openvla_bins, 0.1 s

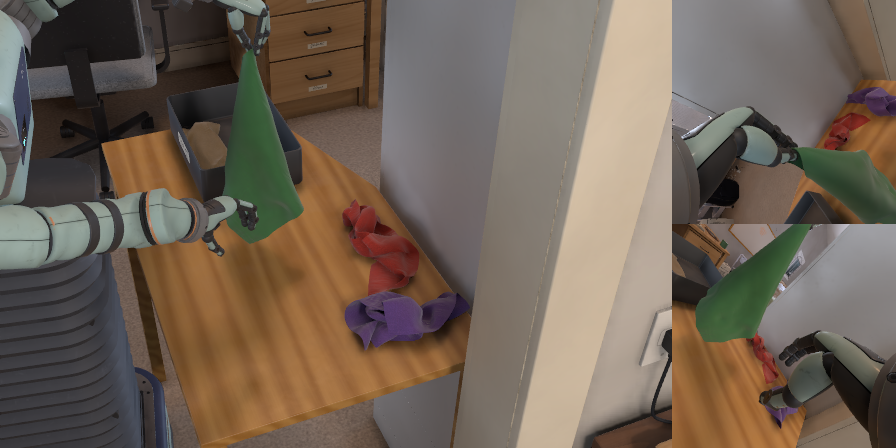R -164 19 1352, 23 57 79, 64 -70 32, 50, tips 13 8 105, 18 70 105, 4 71 105. L -137 -296 1421, 9 77 63, -99 15 -4, 0, tips 12 -33 105, 19 -41 105, 5 -38 105. Base. Camera 1877, 0 -78 -63

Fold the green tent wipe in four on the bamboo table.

128 128 128 128 128 128 159 128 128 128 128 128 128 128 128 128 127 128 128 128 136 134 0 128 128 128 128 128 128 128 128 128 128 128 128
